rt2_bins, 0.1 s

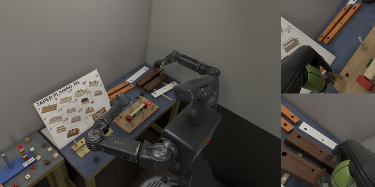R 560 -479 137, 1 0 -100, 100 -1 1, 27, tips 15 18 124, 15 76 125, 7 43 74, -10 40 66, -21 39 60. L 510 2 111, 0 0 -100, -92 40 0, 2, tips 15 -34 124, 16 -56 125, 6 -45 62, -10 -42 56, -22 -42 51. Base. Camera -189 710 1204, 44 -58 -68, -75 -65 7

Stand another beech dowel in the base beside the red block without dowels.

0 128 128 128 128 128 128 184 128 128 128 128 128 128 128 128 128 128 128 128 128 128 128 128 124 125 128 128 127 255 128 128 128 128 128 128 128 128 128 128 128 128 128 128 128 128 128 128
